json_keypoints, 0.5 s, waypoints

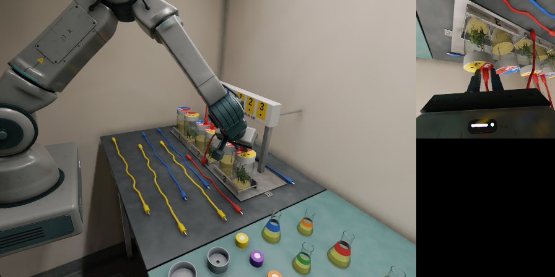R 644 -80 160, 58 38 -71, -54 84 1, 21. Base. Camera 231 -598 495, 44 79 -43, 89 -46 6
{"arm": {"points": [573.7, -126.5, 246.0, 655.0, -97.6, 160.1, 632.7, -63.1, 160.4]}, "base": [0.0, 0.0, 0.000]}

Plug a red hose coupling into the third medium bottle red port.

{"arm": {"points": [529.2, -118.7, 259.7, 612.3, -95.3, 173.9, 593.3, -59.0, 175.2]}}
